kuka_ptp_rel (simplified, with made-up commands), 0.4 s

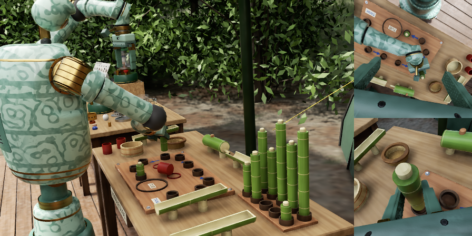R joints 60 10 -93 82 15 -54 -91, 545 87 124, 71 44 -55, 52 -86 -1, 30. L joints 139 9 -102 98 163 -99 111, 348 -17 480, 0 0 -100, 0 100 0, 110. Torso joints 376. Base. Camera -401 -1567 660, 51 83 -23, 84 -54 -8

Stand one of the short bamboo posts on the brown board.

R: PTP_REL {A1 -1.25, A2 -0.39, A3 -0.25, A4 -2.03, A5 -3.02, A6 2.03, A7 0.74}
R: GRIP(0.2)
